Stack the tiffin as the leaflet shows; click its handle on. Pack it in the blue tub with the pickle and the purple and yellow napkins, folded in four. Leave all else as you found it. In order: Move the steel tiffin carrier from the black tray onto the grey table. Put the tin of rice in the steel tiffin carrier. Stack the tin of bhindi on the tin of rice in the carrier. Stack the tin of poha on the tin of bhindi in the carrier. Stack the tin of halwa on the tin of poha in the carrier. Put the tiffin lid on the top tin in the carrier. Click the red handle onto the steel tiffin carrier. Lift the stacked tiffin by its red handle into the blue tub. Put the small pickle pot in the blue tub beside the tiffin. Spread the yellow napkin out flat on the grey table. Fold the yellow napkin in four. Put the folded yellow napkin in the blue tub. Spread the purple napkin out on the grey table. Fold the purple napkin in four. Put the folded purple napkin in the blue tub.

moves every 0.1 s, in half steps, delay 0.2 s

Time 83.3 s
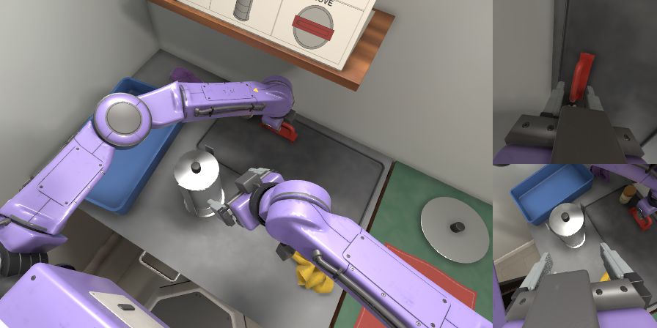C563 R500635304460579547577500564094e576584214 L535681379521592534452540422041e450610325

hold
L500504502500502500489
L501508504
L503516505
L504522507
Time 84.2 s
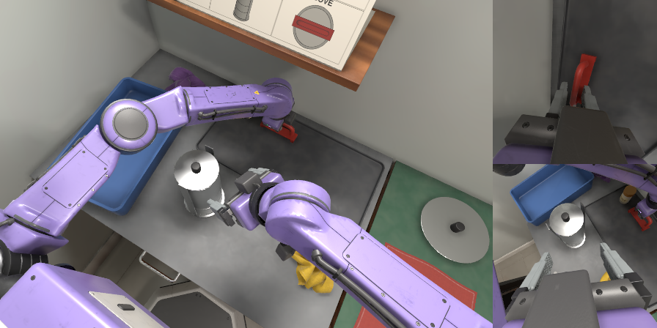C563 R500635304460579547577500564094e576584214 L536685380522591534451540423030e452613325

L503510503
hold
hold
hold
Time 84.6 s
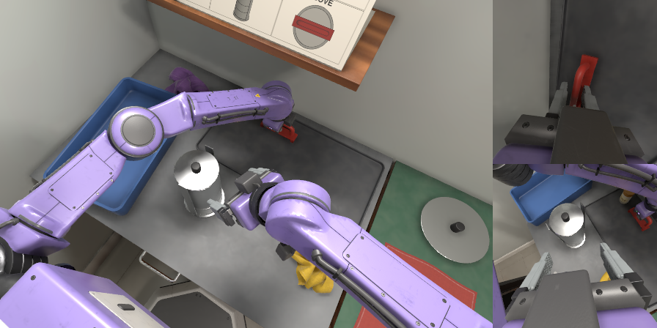C563 R500635304460579547577500564094e576584214 L537689382522591534451540423030e454617323

L500500500500500500471
hold
hold
hold
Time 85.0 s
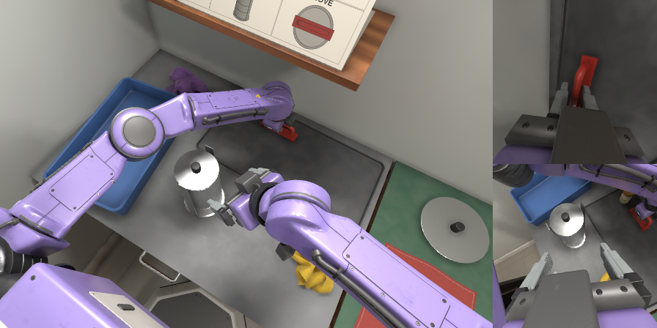C563 R500635304460579547576500564094e576584214 L537689382522591534451541423014e454617323

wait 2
L500494500
L500488498
L497478495
L493468489500502500500
L485462479500506500500e462462521
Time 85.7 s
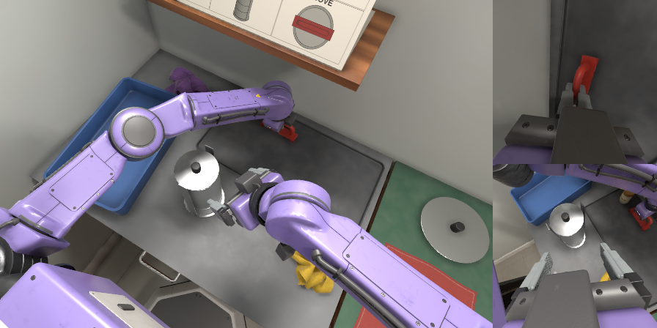C563 R500635304460579547576500564094e576584214 L537688382522591534451540423012e454617323

L477460464500510500500
L465464449500512500500
L458466436500516500500
L451472425498518500500
